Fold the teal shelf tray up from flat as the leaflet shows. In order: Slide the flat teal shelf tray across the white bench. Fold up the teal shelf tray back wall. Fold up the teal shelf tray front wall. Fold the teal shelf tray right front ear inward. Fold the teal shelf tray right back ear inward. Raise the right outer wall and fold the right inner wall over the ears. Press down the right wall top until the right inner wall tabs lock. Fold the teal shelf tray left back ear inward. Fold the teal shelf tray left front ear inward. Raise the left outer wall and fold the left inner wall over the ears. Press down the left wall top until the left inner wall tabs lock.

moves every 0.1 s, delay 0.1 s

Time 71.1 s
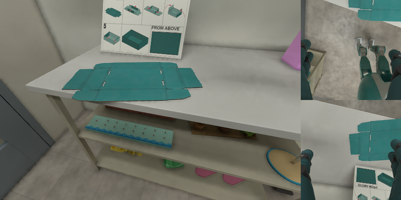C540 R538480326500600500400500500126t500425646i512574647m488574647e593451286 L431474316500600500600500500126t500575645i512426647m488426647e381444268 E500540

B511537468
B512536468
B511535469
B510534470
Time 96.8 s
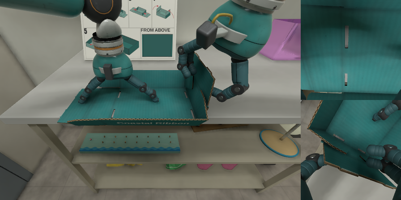C540 R524541313485597519438476575047t500467630i512531630m488531631e601460284 L476563322499600502600501498126t500602625i512398629m488398629e412486289 E500540

R487500466497493497500t500501499e490496505 L498515497
R478500471497492497500e479497511 L498507497
R468500489495489496500 L498496497
R474502507492485495500t500499500 L498484497
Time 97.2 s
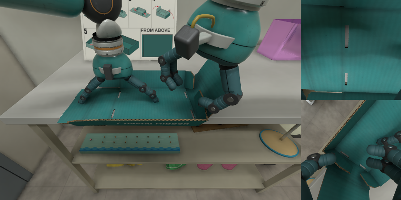C540 R515540302488598512428483567045t500469629i512531630m488531631e592460288 L476562322499600501600501498126t500602625i512399629m488398629e412486289 E500540

R486501519490482496500 L496473499500500502500i500501500m500502502
R494504523490482498500 L484475498500499500500t500502498i500498498m500497497
R496508525491485498500 L468482497499497498500t500507495i500497498m500496497
R496513526495491499500 L459487496499494496500t500507494i500496497m500496497
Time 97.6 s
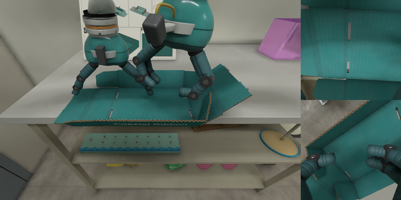C540 R507540308492600496413495549046t500468629i512531630m488531631e581461293 L472553321498600501600502498126t500594631i512402631m488402632e408480288 E500540

R497517525 L461487496499492495500t500505496
R501522521500500500500 L479485496499487494500
R503528517 L499483497499480493500
R503534510e492518500 L510483497498473492500
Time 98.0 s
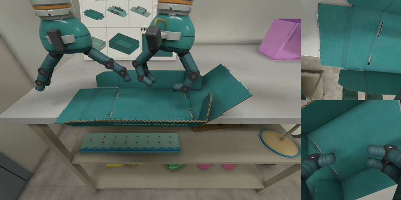C540 R506547318494599491410498543046t500468629i512531630m488531631e575467294 L458546320505600501599495512126t500602626i512399630m488397629e393476281 E500540

R502537503e494518499 L515484496498467491500
R501528499 L517487496498465491500
R501519499 L518492496497464491500
R500511500 L521496497495463491500
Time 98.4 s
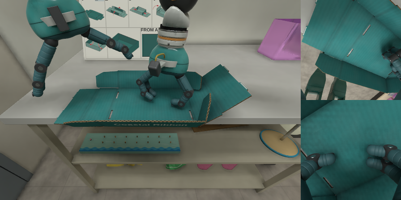C540 R507561320494599491409498543046t500468629i512531630m488531631e572475294 L464538318517598504582484555126t500602626i512399630m488397629e390475279 E500540

R501510500t500500501 L524501498494463491500
Rm500501502 L526504498493462491500e508509505
L526504499493463491500
Rt500501503m500501503 L522502500494468493500
